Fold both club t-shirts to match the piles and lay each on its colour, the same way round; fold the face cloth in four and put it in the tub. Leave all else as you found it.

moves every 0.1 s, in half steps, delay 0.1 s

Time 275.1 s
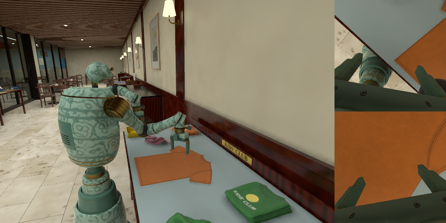C513 R518637544499600500575500434110e457609571 L442614602500600500575500433110e394546656

hold
R500498497
R503498490494496499500
R504498476487492500500
R506498462479488499500 L499498498
R511494446472482499500
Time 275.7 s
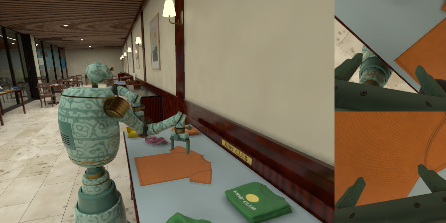C513 R518637542499600496577498436110e457610570 L442614602500600500575500433110e394546656

R516488432463476498500
R520480419454470500500
R526470409443466501500
R531456406432460504500
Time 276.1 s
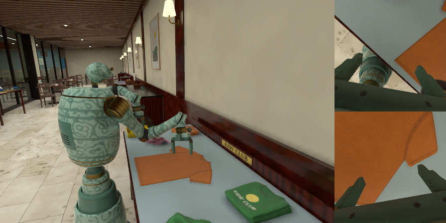C513 R522635528503595470586482453110e459615563 L442614602500600500575500433110e394546656

R538440405425456507500
R544424413416452512500
R552408427405448515500
R560396454396444519500e494534406
